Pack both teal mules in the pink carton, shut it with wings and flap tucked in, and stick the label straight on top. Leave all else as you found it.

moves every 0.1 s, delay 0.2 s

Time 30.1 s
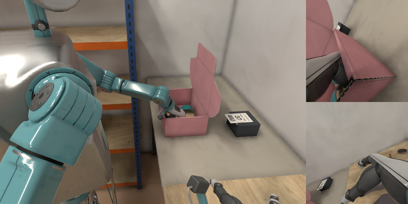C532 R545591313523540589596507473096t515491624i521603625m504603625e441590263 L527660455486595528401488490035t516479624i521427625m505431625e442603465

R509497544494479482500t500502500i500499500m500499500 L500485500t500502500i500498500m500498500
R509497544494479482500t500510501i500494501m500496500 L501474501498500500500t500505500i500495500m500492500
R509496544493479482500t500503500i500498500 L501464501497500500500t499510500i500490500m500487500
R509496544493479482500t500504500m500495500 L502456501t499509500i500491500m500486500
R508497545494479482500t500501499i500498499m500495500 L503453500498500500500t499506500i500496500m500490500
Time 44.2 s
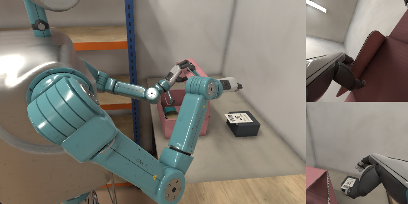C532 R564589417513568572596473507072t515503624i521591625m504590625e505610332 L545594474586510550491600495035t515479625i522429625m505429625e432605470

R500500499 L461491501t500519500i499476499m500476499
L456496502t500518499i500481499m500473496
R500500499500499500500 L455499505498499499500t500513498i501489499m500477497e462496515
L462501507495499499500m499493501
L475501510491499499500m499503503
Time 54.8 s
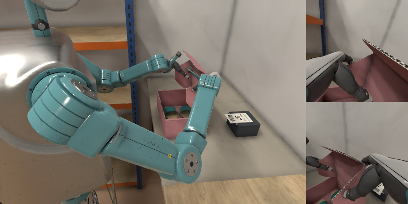C532 R554597445477568570583476551080t515499624i521594625m504594625e515599339 L539603494577560522523505403096t515512623i521404627m504393625e441603466

Rt501500500 Li500501500
Li500500499
hold
R498501501500500499500 L498501499500499499500i499499499
R494502502500500497500 L494503497501500498500i499500500
R487504502501499493500 L487508494501501496500i499501501
R481506502502499488500 L479513491502501494500i500502501
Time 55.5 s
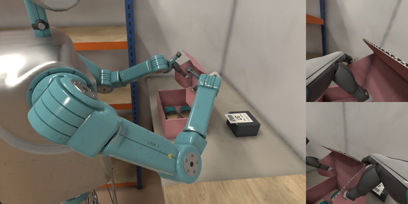C532 R553597445477568570583476551080t515499624i521594625m504594625e515599339 L539603494577559522524505403096t515512623i521403626m504393625e441603466

R476509502502499484500 L476517491502501492500i500504501
R474511501502499483500 L477518493503502492500e465514502
R474513500503499482500t500501500 L479520496502503492500
R475515498503500482500 L480520498502503492500
R476517497503500482500t500502500 L481521499502502492500
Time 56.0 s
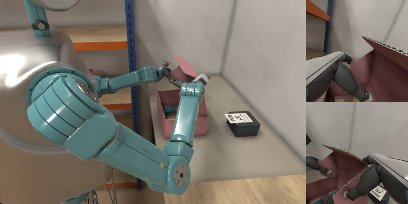C532 R543601446493570571573455551081t515499624i521595625m504594625e508606336 L528610490584549522522506403096t515512623i520405626m504393625e427610466

R477519496503500482500 L483522500502501492500
R479520495504499482500i501497500 L486523501502501493500
R481521495503499483500i501496501 L488523502502500493500e481504497
R485518495502500486500i501495501 L490519502502500494500
R490514497502500490500 L494514501501500496500
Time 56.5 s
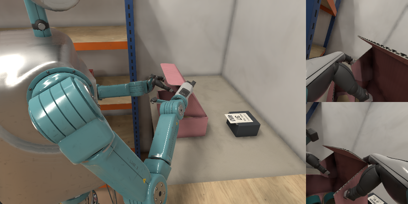C532 R533610444514564576554431548081t515500624i521597625m504594625e494616330 L520621490591536520519507402096t515512623i520405627m504393625e411615465

R495508498501500494500i500494501 L497508500
R498504499i500493501 L499503500500500499500i501501500
hold
Rt501501501i500493501
Ri499492501 L500500500
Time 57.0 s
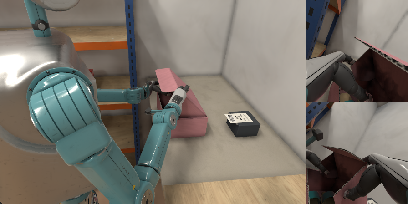C532 R529614443523560577545424546081t515499624i522597625m504594625e486620327 L518626491593531520519507402096t515512623i521406626m504393625e407616464

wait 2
Rt500501500i500496500m500499500
Rt500505500m500498500
Rt500509501i500494501m500496500
hold
Rt500505500i500493501m500497500 Li500502500
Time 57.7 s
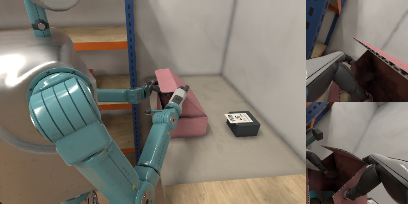C532 R529614443522560577545424547079t515499625i521595625m504593625e486620327 L517626491593531521519507402096t515512623i521406626m504393625e407616464

Rt501500499i500495500m500499500 Li500502501
Ri500496500
Rt501498500m500501500
Ri500497500
Rt501498500 Li500502500
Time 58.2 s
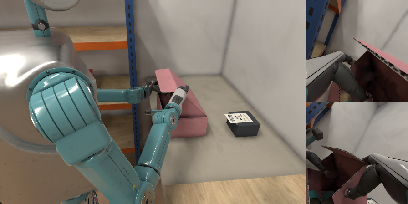C532 R529614443522560577545424547075t515502624i521594625m504590625e486620327 L517626491593531521520507402096t515512623i521406627m504393625e407616464

Ri500498500m500501500 Li500501500
hold
hold
hold
hold
Li499500500
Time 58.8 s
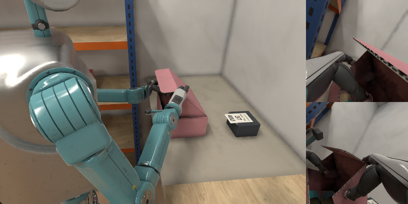C532 R529614443522560577545424547078t514500624i521594625m504591625e486620327 L517626491593531521519507402096t515512623i521406627m504393625e407616464

Li500499500
hold
Rt501500500 Li501499500
Li500498499
Li500498499
hold
Li501501501
Li501502501
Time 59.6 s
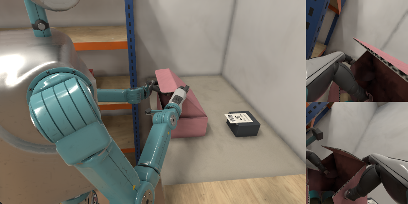C532 R529614443522560577545424547078t514499624i521594625m504591625e486620327 L518626491593531521519507402096t515512623i520403626m504393625e407616464

Li501504501
Li500501500
hold
Ri500498500
R500500500498499500500i500499500 L499500501
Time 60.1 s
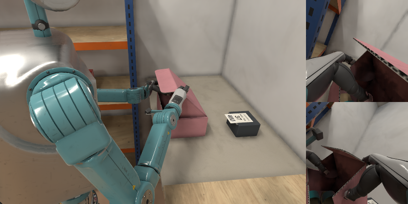C532 R529614443522560577545424547078t514499624i521594625m504591625e486620327 L517626491593531521520507402096t515512623i521404626m504393625e407616464

R501500500496498500500t500499500i500501500 L498500502
R501499500492497500500i500501500m500502500 L494499503
R502499499487497501500t500498500i500502500m500503500 L491499504i500501500
R503498499484496501500t500497500i500502500m500503500 L487499503
R503499499483495501500t500495500i500504500m500506500 L485499500i500502500
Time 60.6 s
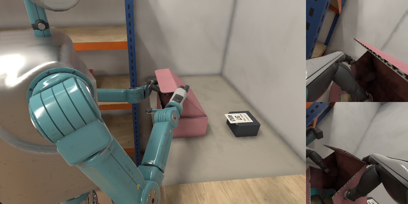C532 R529614442521565573544427552080t514498624i521596625m504591625e491618326 L516626491593531520519507402096t515512623i521402626m504393625e406616464

R503499499482495500500t501491499i500505501m500511500 L484498497
R503500499482495500500t501492499i500505500m500512500 L484496493e486498502
R506501500485493501500m500508500 L482493489500499502500i500499500e487499501
R510502502488490503500i500502499 L480490485500498504500i500493499e487500499
R515505504490489504500 L476485481501497506500i500491498e487500497
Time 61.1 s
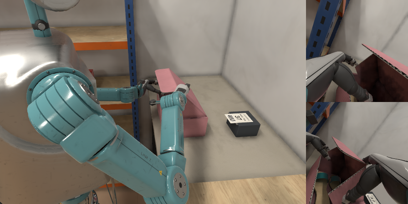C532 R531615441515584552540447575096t515489623i521606624m504603625e508608328 L509625491593531520519507402096t515512623i521404626m504393625e398615466

R518506506491489504500i501504498 L474478479501497506500
R517505507493491503500 L477473480500497507500
R514504505494493503500 L483470483500497507500
R510503504496495502500 L491464484501497507500e517504497
R508503502i501504498 L497461484501497507500e530505496
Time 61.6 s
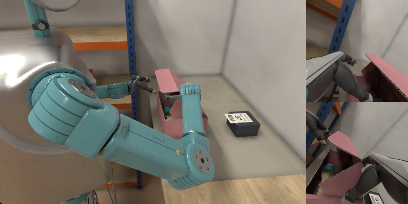C532 R538617442503593538527463589096t515487623i521605624m504606625e521594332 L496616481588540525523509403096t515512623i521395624m504393625e392615464

R504503501499499500500 L505468485500497506500
R502503501499499500500 L514480487500498505500
R500503501499499499500e502497500 L521494492
R498503500500499499500 L523506498501500500500
R497503500500499499500 L520521501501500498500
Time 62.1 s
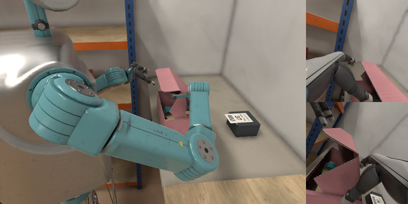C532 R541619443499594534523467592096t515487623i521605624m504606625e523591335 L496600474582549530527513404096t515512623i521395624m504393625e407618460

R497504500500499498500i501503499 L515532501501500496500e493502497
R497504500 L516533502502500495500e495501498
R497504500500499498500 L520526503502500495500
R497503500i502500500 L519517502501500497500
L514508501500501498500
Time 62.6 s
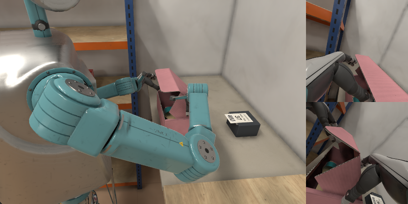C532 R540620443502594534522466592096t515487623i520608623m504606625e523591334 L506610474584545531528514405096t515512623i521394624m504393625e410619458

R498502500i502498501 L507502501
Ri502497501 L502501501500500499500
hold
Ri502496501
Ri502496502
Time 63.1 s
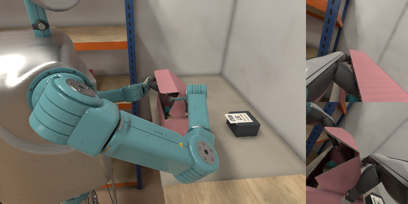C532 R540621443502594535521466592096t515487623i521609623m504606625e523591334 L512615474585542531528514405096t515512623i521394624m504393625e412619456

Ri502495502
hold
Ri502494502
hold
Ri501494502
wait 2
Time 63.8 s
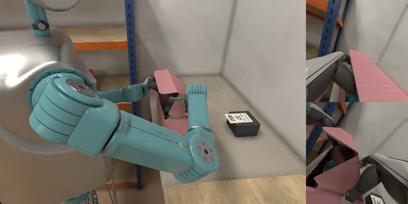C532 R540621443502594535521466592096t515487623i522606624m504606625e523591334 L512615474585542531528514405096t515512623i521394624m504393625e412619456

hold
Ri500494501
Ri500493502
Ri500493502
Ri500491503
Ri500490503
Ri500489503
Ri501489502
R500502499500500500500i501489502 Li501500500
Ri501490502
Ri501491502 Lt501501500
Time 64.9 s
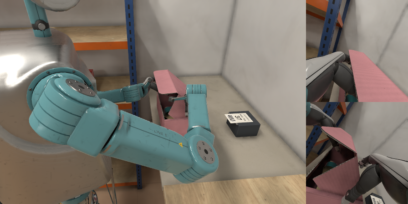C532 R540620444502594535521465592096t515487623i521602625m504606625e523591334 L512615474585542531528514405096t515512623i521394624m504393625e412619456

Ri501491502
Ri501490502
hold
hold
Lt500499500
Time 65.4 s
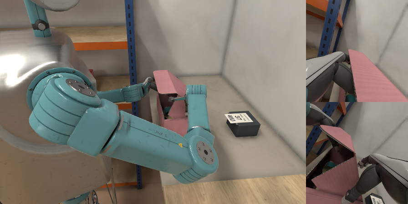C532 R540620444503593536521465591096t515487623i521599626m504606625e523591334 L512615474585542531528514405096t515513623i522394624m504393625e412619456

Li500502500
Li500503501
Li499504501
Lt500499500i499503502
Lt500498500i500498500
Lt500496500i500496499
hold
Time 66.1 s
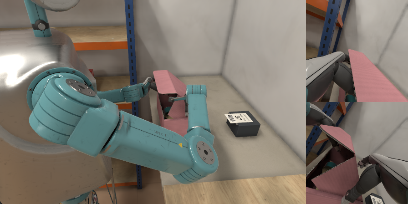C532 R540620444503593536521465591096t515487623i521598626m504606625e523592334 L512615474585542531528514405096t515511623i521398625m504393625e412619456

hold
hold
Ri500491502 Lt501500500
hold
hold
R500502499
hold
Ri501492501
Ri501493501
hold
hold
hold
hold
hold
hold
Ri501492501
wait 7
Lt499500500
hold
hold
hold
hold
Lt501500500
Ri500493502
hold
hold
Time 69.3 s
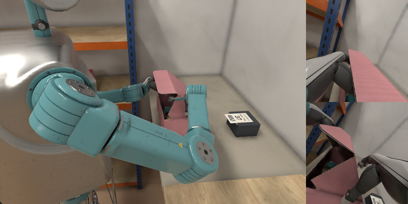C532 R540620444503593536521465591096t515487623i521597626m504606625e523591334 L512615474585542531528514405096t515507623i521396625m504393625e412619456

hold
Ri501494501
hold
Ri501495501
hold
Ri501496501
hold
hold
Ri501496500
Ri501497500
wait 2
Ri501496501
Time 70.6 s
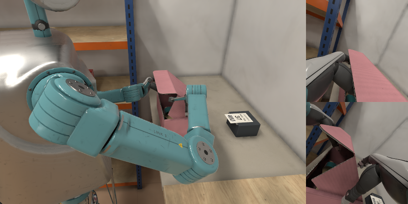C532 R540620443502593536521465591096t515487623i521598626m504606625e523591333 L512615474586542531528514405096t516507623i521396625m504393625e412619456

Ri501495501 L498500500
Ri501494501 L492500499
L483499498t500501500
Ri501494502 L472498497t499504500e477500505
Ri501493502 L465497496500500501500t499504500e471498507
L463492496499500503500t499503500e471497507
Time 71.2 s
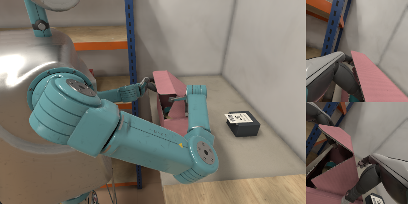C532 R540621444502594535521465591096t515487623i521597626m504606625e523592334 L507615474585542531528514405096t516508623i521396625m504393625e409619456

Ri500494501 L467484497499500504500
L476475498499500504500t500501500
L487469499499500504500
Ri500496500 L499467500499500504500
L510472501499500503500e528503494
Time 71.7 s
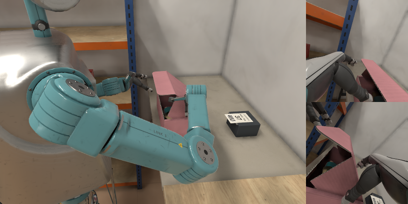C532 R540621444502594535521465591096t515487623i521596627m504606625e523592334 L491607472583547530527514405096t515512623i521396625m504393625e397618460

Ri500496501 L520482502e529504489
Ri499495501 L524493502
L522498502
Ri500497500 L516500502
Ri500497501
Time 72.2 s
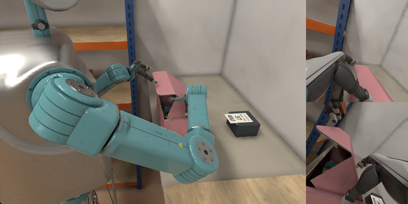C532 R540621443502594535521465591096t515487623i521595627m504606625e523591334 L499597473581550529526514404096t515512623i521396625m504393625e410619456

hold
hold
Ri501500500 L500500500
Ri501501499
Ri501502499
Ri501502499
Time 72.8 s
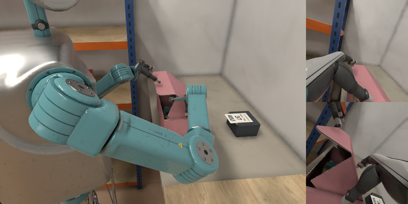C532 R540621443502594535521465591096t515487623i520595627m504606625e523591333 L502597473582550530526514404096t515512623i521396625m504393625e413619456

Ri501500500
Ri500499501
Ri500498501
L499501500
R499500500i500501499 L498504500
R498500499 L496508499
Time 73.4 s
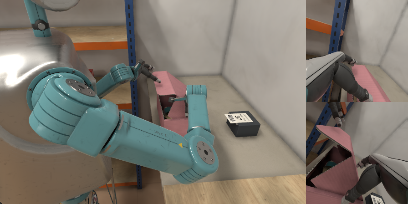C532 R540621443502594535521465591096t515487623i521597627m504606625e523591333 L502597473582550530526514404096t515512623i521396625m504393625e413619456

R498500498i501502499 L496513499
R498500499i501499501 L497518499
Ri501497501 L500522500500500499500
R498501500500500499500 L503523501501500498500e488501501
R498502500i501499500 L506523501501500497500e491500501
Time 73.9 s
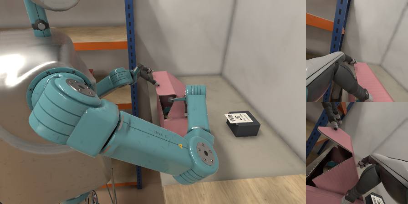C532 R539621443503594535521465591096t515487623i521599626m504606625e522592333 L500602473582550530526514404096t516512623i521396625m504393625e409620455

R498503500500500499500 L509522501501500497500e496501499
R499503500501499499500i500499500 L513520501501500497500
R499503500501499499500 L516517501501500497500t499499500
R499503500500499499500 L518513501501500497500
Ri501497501 L516509502501500498500t500499500
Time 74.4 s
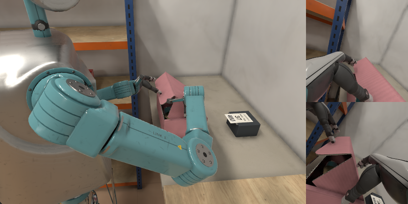C532 R538621443504593536520464591096t515487623i521598626m504606625e522593333 L504613473584545530527514405096t515513623i521396625m504393625e405620454

R499502500 L512506502501500498500
Ri501496501 L508503501t501499500
Ri501497500
Ri501498500 Lt502498500
L502500501t502497500
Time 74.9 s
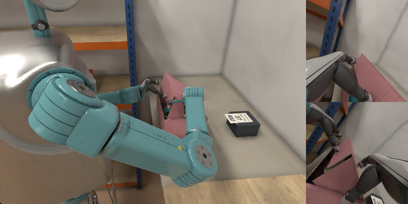C532 R538622443505593536519464591096t515487623i520598626m504606625e522593332 L510618474586541530526514405096t514512622i521396625m504393625e408620453

Lt503496501
Ri501497501 Lt503496501
Ri501496501
hold
Ri502495501
Lt503497501
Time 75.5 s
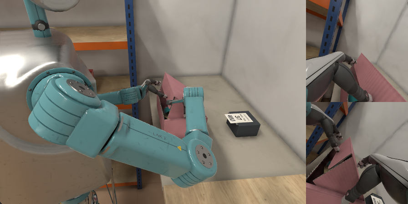C532 R538622443505593536519464591096t515487623i520598626m504606625e522593332 L510618473586542529526514404096t515511622i521396625m504393625e408620453

Ri502494501
hold
Lt503497501
Ri501494501
Ri501493502
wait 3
Ri501494501 Lt504497500
Ri501495501
hold
Ri501496500 Lt503498501
Ri501497500
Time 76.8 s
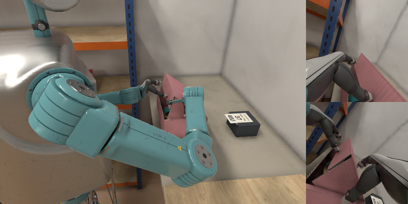C532 R538622443505593536519463591096t515487623i521596627m504606625e522593332 L510618473586542529526514404096t516509622i521396625m504393625e408620453

hold
Ri501494501
Ri501494502 Lt502498500
Ri501493502
Ri501494501
Ri501496500
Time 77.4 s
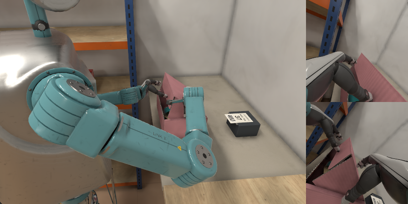C532 R538622443505593536519463591096t515487623i521597627m504606625e522593332 L510618473586542530526514404096t516509623i521396625m504393625e408620453

Ri501497500
Ri501498500
Ri501497501 Lt501499501
hold
Ri501495501
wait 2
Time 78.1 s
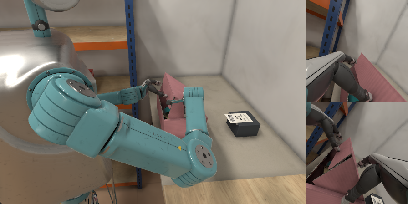C532 R538622443505593536519464591096t515487623i521598626m504606625e522593332 L510618474586541530526514405096t516509623i521396625m504393625e408620453

hold
hold
Ri501495501
hold
hold
Ri501494501
hold
hold
Ri501494501
hold
Ri501493501
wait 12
R498503499500499499500 L500501501
R497506499501499497500 L498505501
R496510498501498495500 L495510500
R494512498501497494500 L493515500501499499500
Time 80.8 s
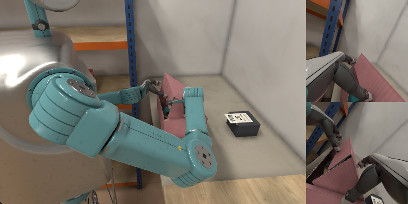C532 R538622443506593537519463591096t515487623i521596626m504606625e522593332 L510618474586542530526514404096t515509623i521396625m504393625e408620453

R493515498502496493500 L493519500e491500500
R493517498502496493500 L493520500t503498500e491500501
R493519498502495492500 L491518500e490500500
R493519499501495491500 L488513499t503499500
R490521498501495490500 L483505499
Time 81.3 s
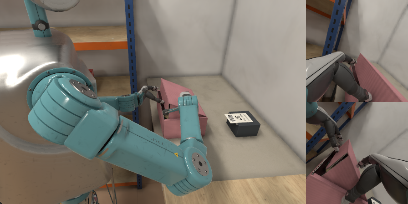C532 R536628443514590541510457590096t515487623i520596626m504606625e519597330 L507627473586541530526515405096t515508623i521396625m504393625e404621453

R488523498501494490500i502494502 L480499499t503500500
R488522498501494491500 L479496500t500502500
R491518499501495492500 L481496501t498504500
R493514499500497494500 L485497501
R496509499500498496500i501499500 L491499501
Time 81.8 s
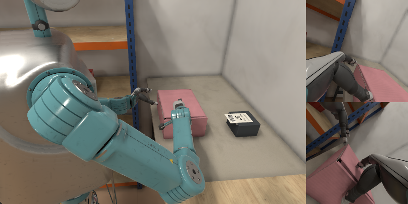C532 R531638442524586546494454589096t515487623i521593627m504606625e515602328 L497629473586541530527514405096t517509623i521396625m504393625e395620453

Ri501500499 L496499501
Ri501501499
Ri501500500
Ri501500500
hold
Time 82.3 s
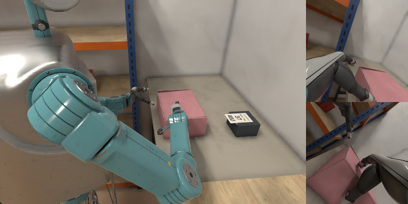C532 R530641442528584547490454588096t515487623i521596626m504606625e513604327 L494628473586541531527514405096t516512623i521396625m504393625e391619454

R500502501i501498500
hold
Ri501497501
hold
R500498501t500506502i501493501m500494500 L498501499500501500500
R500492500t500511502i501490500m500489500 L494503498500503500500
R501482500t500511501m500488500 L487505495500506500500e482491511
R502469500500501500500t500512500i500493499m500488500 L479507492500510500500e471485517
R506464501501503502500t500510499i500493499m500488500 L473509489500512500500e464480519
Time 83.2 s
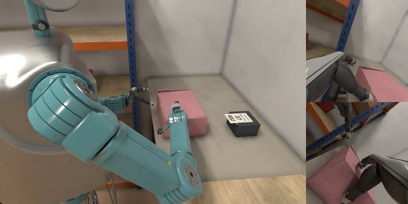C532 R529640442527584547490454588089t515492624i521592627m504601625e513603327 L493628473587541529525514404096t516512623i521396625m504393625e389619455

R512466502503506504500t500511500i500498499m500488500 L471510489500513500500
R520472502505509506500t500505500i500497500m500495500 L476509490500512500500
R525478503506512508500t500505500m500496500 L484507493500508500500
R529482503507514509500t500499500i500499500m501500500 L492504496500504500500
R529483503508515509500t500507500i500495500m500497500 L497501498500502500500
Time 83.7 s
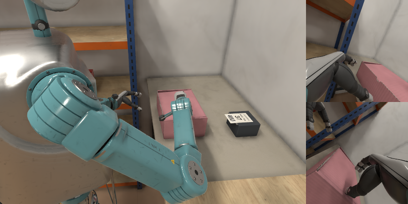C532 R534624442527584548499451587060t515508624i521583625m504584625e516601327 L480633467591541511506514401096t516512623i521396625m504393625e373609464

R529483503508515509500t500502500i500499500m500498500
R529483503507515509500t500506500i500497500
R530483503507515509500t500499500i500502500
R530484503507515509500t500499500
R529485503507515509500
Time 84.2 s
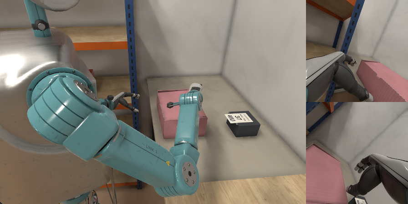C532 R549614444525582552530442576053t515513624i521580626m504581625e512604332 L478634466591541507502514401096t516512623i521396625m504393625e370606465

R528486503507515509500
R529487504508515508500
R529489504508515508500e496496520
R529491503507515509500e502492517
R529491503507515509500e502490519
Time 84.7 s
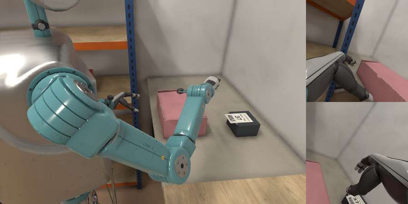C532 R565606446526579556558441557054t515512624i521581625m504581625e509604342 L478634466591541507502514401096t516512623i521396625m504393625e371607465

R529491503507515509500e502489520
R529491504507514509500e504486519
R529491504507514508500e504484520
R529492503508515508500e505481520
R525493503507514508500e507480516
